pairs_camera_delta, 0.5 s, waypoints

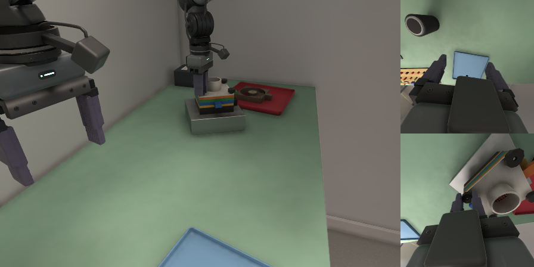R 3 -147 868, 2 87 49, 43 -45 78, 24. L -182 24 337, 2 87 50, 53 -43 73, 94. Base. Camera 453, -2 -87 -50

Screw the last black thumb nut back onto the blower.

R: position x=+0 y=+0 z=+0 rotation rx=+0.0 ry=+0.5 rz=+0.3 grip=+12 | L: position x=+0 y=+0 z=+0 | base forward=+0 left=+0 turn_left=+0.0
